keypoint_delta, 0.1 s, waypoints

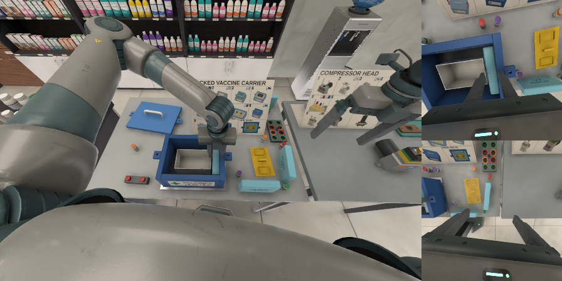R 396 366 242, 0 100 0, 98 0 -18, 128. L 22 549 274, 0 100 0, 100 0 -2, 40. Base. Camera 694, 0 85 53, 100 0 0

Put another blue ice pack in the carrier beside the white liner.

R500500500501500500501500500 L500480500500500500500500500 B500500500
